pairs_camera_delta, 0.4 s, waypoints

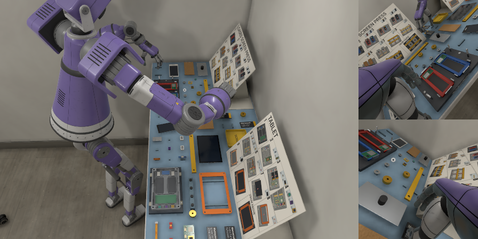R 185 -65 1486, 0 68 74, -1 -74 68, 44, tips 15 17 124, 24 76 125, 7 77 125, -10 40 66. L -152 -301 1622, 0 68 74, -97 -19 18, 64, tips 15 -7 125, 24 -86 125, 7 -86 125, -10 -40 66. Base. Camera 1112, 0 -68 -74

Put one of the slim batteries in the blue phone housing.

R: position x=+10 y=+27 z=+14 rotation rx=-0.2 ry=+0.1 rz=-0.1 thumb thumb_x=+0 thumb_y=+0 thumb_z=+0 index index_x=+0 index_y=+0 index_z=+0 middle middle_x=+0 middle_y=+0 middle_z=+0 ring ring_x=+0 ring_y=+0 ring_z=+0 | L: position x=+0 y=+0 z=+0 grip=+1 thumb thumb_x=+0 thumb_y=+0 thumb_z=+0 index index_x=+0 index_y=+1 index_z=+0 middle middle_x=+0 middle_y=+0 middle_z=+0 ring ring_x=+0 ring_y=-1 ring_z=+0 | base forward=+0 left=+0 turn_left=+0.0
